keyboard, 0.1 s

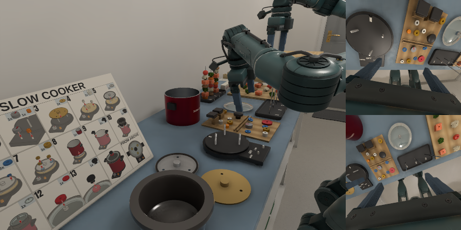R 404 112 896, 0 100 0, 70 0 71, 110. L 236 242 704, 26 95 16, 55 -28 78, 110. Base. Camera 399, -2 38 92, 100 4 0

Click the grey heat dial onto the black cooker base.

L> d7 r3 w11 k1 e1 j1
